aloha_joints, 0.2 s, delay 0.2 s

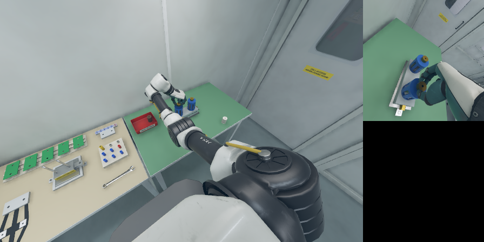R joints 50 3 47 -35 -102 95, 572 -371 150, 0 0 -100, -24 -97 0, 18, tips 15 31 123, 24 63 124, 6 65 124, -10 40 64, -21 39 58. Torso joints 453. Base. Head -34 50. Camera 58 -47 701, 53 -36 -77, -56 -83 0
[0.868, 0.061, 0.822, -0.609, -1.784, 1.661, 0.19, 0.015, 0.031, 0.123, 0.024, 0.063, 0.124, 0.006, 0.065, 0.124, -0.010, 0.040, 0.064, -0.021, 0.039, 0.058, 0.453, 0.000, 0.000, 0.000, -0.597, 0.874]

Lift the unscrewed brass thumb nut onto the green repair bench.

[0.595, 0.133, 1.339, -0.396, -1.536, 0.873, 0.00, 0.021, 0.070, 0.104, 0.021, 0.045, 0.118, 0.005, 0.046, 0.115, -0.010, 0.040, 0.059, -0.020, 0.040, 0.055, 0.453, 0.000, 0.000, 0.000, -0.597, 0.874]
